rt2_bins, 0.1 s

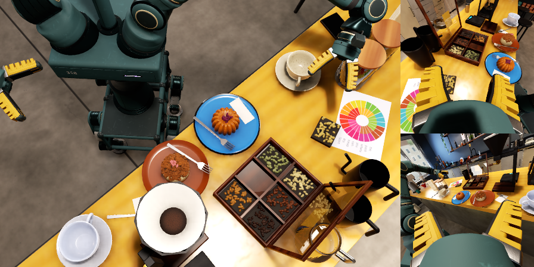R 435 -49 269, 16 97 -19, 96 -20 -21, 87. L 320 674 195, 77 -36 -52, -45 -89 -5, 73. Camera 798 357 1002, -36 -1 -93, -6 100 1

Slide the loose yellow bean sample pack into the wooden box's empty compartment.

0 128 128 128 128 128 128 1 134 137 113 134 142 128 45
